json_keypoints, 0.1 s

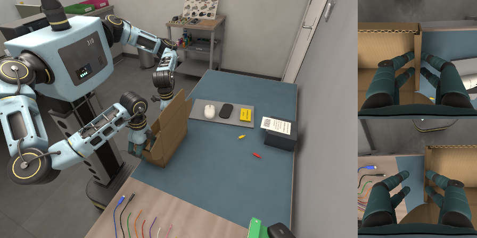R 398 -148 892, 0 -7 -100, 9 99 -7, 30, tips 19 -23 131, 19 23 132, -19 24 131, -19 -23 131. L 419 81 860, 14 -1 -99, 10 100 0, 8, tips 18 12 132, 19 -12 132, -19 -12 131, -19 13 131. Base. Camera 724 -505 1467, -32 67 -67, 92 38 -6
{"right": {"points": [397.8, -139.0, 1012.2, 395.1, -172.6, 894.3, 399.9, -122.8, 890.7], "thumb": [18.6, -22.9, 131.3], "index": [18.6, 23.4, 131.5], "middle": [-18.6, 24.0, 131.5], "ring": [-18.6, -23.2, 130.9]}, "left": {"points": [402.3, 82.5, 979.0, 420.6, 94.9, 860.3, 418.0, 67.1, 860.2], "thumb": [18.5, 12.1, 131.6], "index": [18.6, -12.0, 131.5], "middle": [-18.6, -11.9, 131.4], "ring": [-18.6, 13.0, 131.0]}, "base": [0.0, 0.0, 0.000]}

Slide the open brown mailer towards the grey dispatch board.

{"right": {"points": [397.7, -138.0, 1005.2, 394.8, -175.8, 887.9, 400.1, -120.0, 883.3], "thumb": [18.6, -22.9, 131.6], "index": [18.6, 29.7, 133.6], "middle": [-18.6, 29.6, 132.5], "ring": [-18.6, -23.5, 131.0]}, "left": {"points": [403.5, 81.7, 978.5, 421.6, 93.8, 859.7, 419.0, 66.6, 859.7], "thumb": [18.5, 12.0, 131.4], "index": [18.6, -11.7, 131.3], "middle": [-18.6, -11.9, 130.4], "ring": [-18.6, 8.0, 131.0]}}
